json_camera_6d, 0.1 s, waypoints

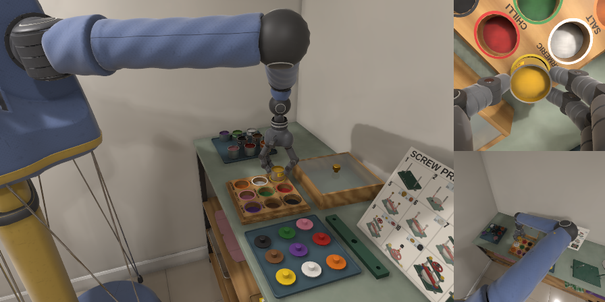R 201 68 1274, 5 88 48, -86 -20 47, 45, tips 0 -34 176, 15 34 178, -15 32 178. Camera 749, -6 -88 -47
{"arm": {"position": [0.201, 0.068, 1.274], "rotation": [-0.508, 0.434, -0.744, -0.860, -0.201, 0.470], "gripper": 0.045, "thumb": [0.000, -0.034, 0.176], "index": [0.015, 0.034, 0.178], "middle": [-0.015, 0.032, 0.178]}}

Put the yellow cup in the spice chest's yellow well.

{"arm": {"position": [0.202, 0.081, 1.281], "rotation": [-0.512, 0.434, -0.741, -0.857, -0.204, 0.473], "gripper": 0.031, "thumb": [0.000, -0.025, 0.174], "index": [0.015, 0.025, 0.176], "middle": [-0.015, 0.026, 0.176]}}
